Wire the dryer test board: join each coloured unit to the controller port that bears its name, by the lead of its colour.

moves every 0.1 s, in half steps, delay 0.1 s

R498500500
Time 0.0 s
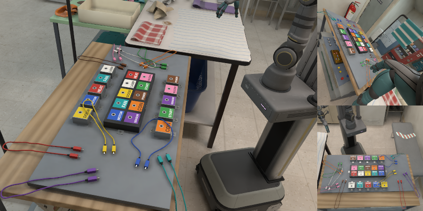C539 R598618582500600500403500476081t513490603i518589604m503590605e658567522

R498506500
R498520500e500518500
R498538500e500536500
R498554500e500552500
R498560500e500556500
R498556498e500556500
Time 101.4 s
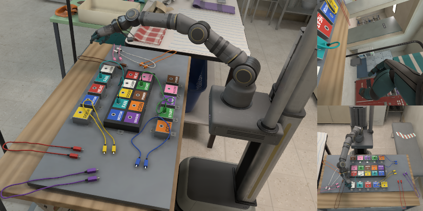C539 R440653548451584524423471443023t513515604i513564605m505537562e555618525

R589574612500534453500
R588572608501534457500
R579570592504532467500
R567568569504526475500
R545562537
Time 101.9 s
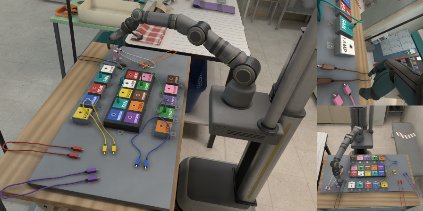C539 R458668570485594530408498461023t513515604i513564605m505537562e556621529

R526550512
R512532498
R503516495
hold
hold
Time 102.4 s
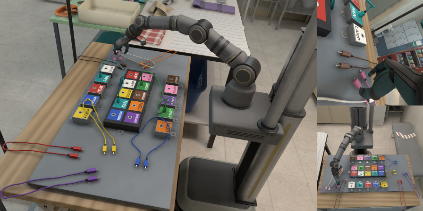C539 R465678574493594532406504467023t513515604i513564605m505537562e557618529

hold
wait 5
R499516506500500502500t500504500i500496500
R497534515501498506500
R497546517t500504500i500496500
R497544517t500503500i500496500
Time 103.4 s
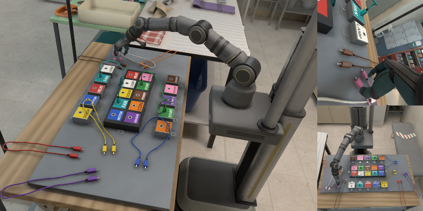C539 R464681575491594533406503467018t513518604i513561605m505537562e557620530

R498532511500500502500t500503500i500496500
R499520506i500496500
R498510502t500503500i500496500
Ri500496500
Rt500503500i500496500
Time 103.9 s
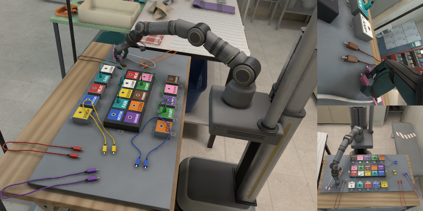C539 R464687577490594533406501467012t513521604i513555605m505537562e556623532

Ri500496500
Rt499503500i500496500
Rt499503500i500496500
Rt499503500i500496500
Rt500503500i501495500
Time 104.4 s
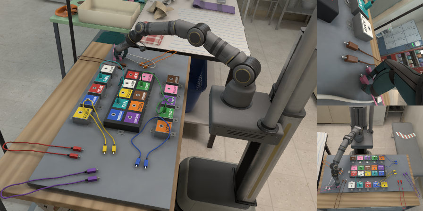C539 R463687577490594533406501467005t513525604i513549605m505537562e556624532

R508488497t500502500i500497499
R521466492t501508498i501492497m500500498
R546442484t501511496i502489495m500500497
R578424472500498502500t501508497i501492497
R611426460500496502500t501508498i501493498m500500497
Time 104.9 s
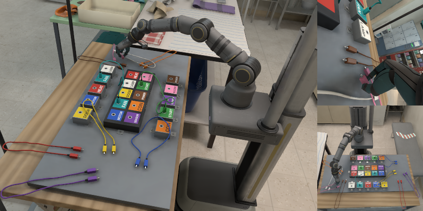C539 R467681576490594533406501467003t513526604i514547605m505537560e559618531

R635440450500494500500t501507499i501494499
R648462444t501506499i501495498m500500497e614386458
R654482441500494498500t501505499i501495498e613404452
R656494440498494500500m500500498e610420446
R658500442498494500500t501504499
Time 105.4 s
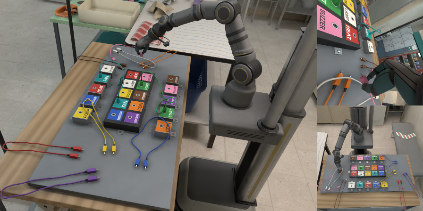C539 R494671566487594533407500464004t513526604i514548605m505537557e579593524

R654510443498494500500i500496499
R647526446
R618550455500496498500t500504499m500500501
R574572473
R534578488
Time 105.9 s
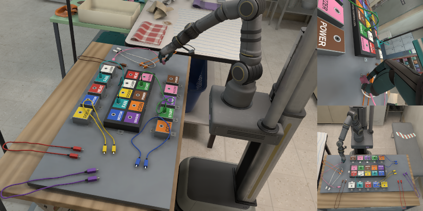C539 R523676555485593532408499461004t513526604i513548606m505537556e597582512

R511568496
R500546502487500494500
R495522505463500486500
R493508509443500475500
R496504513429500468500
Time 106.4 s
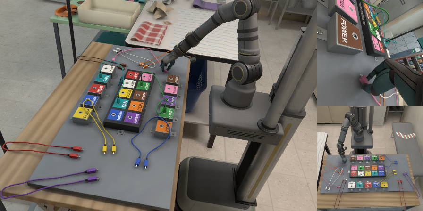C539 R525686554489597522408498460004t513526604i513548606m505537557e594585519

R498506514425500464500
R500506514423500465500
R498506513423500465500
R498508513423500465500
R498508511423500467500
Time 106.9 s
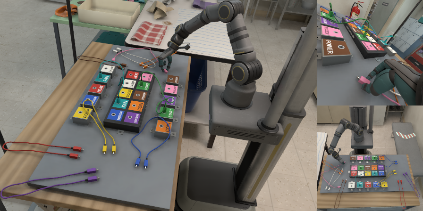C539 R525687555512595471408499460004t513526604i513548606m505537557e584595533

R496510511423500467500
R497512509428500470500
R497512507436500473500
R499510504448500479500
R498508502460500483500
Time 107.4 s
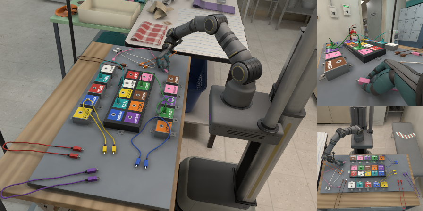C539 R525687555531565430408500460003t513527604i513548606m505537557e576616548

R498506500474500490500
R498504498485502495500
hold
hold
hold
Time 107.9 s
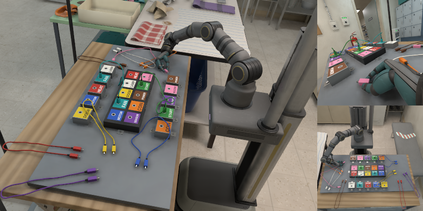C539 R525688556535551421408501460004t513527604i513548606m505537557e574627551

R498474502501500504500t500505499i501493498m500500501
R498442511505500505500t501513496i503485494
R495400527516502509500t502522492i504477489m500500499
R492374546529504513500t502522491i504478489m500500497
R489360565542504517500t503523491i504478489
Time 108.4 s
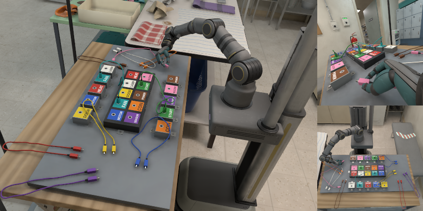C539 R525678558533556424408500460002t512527604i515547605m505537557e575623550

R487362575550504522500i504477488m500500498
R487384575553504523500t504523490m500501498
R490414569549504522500t504524490
R493444554540504519500t504526489i505475487
R495466541529502513500t504525489
